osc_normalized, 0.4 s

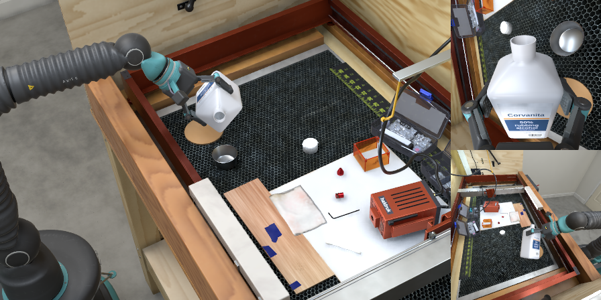R 588 -136 892, 62 -32 -72, -75 2 -66, 83. Camera 135 -1311 1984, 26 67 -70, 89 -45 -10

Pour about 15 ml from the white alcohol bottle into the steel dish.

[0.000, 0.001, -0.039, 0.088, -0.030, 0.000, -0.52]
